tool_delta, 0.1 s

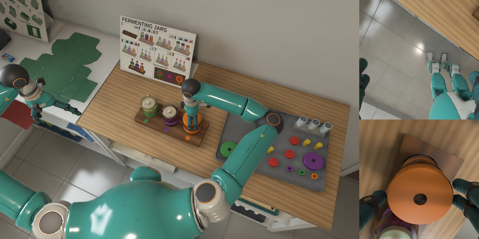R -5 954 496, 0 100 0, 1 0 -100, 85, tips 0 -51 145, 12 51 146, -12 50 147. L -504 747 415, 0 100 0, 99 0 12, 126, tips 0 75 145, 12 -74 147, -12 -74 147. Base. Camera 1088, -6 89 46, 100 7 0

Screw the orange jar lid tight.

R500499500500500446501t500500500i500500500m500499500 L500500501 B500500500
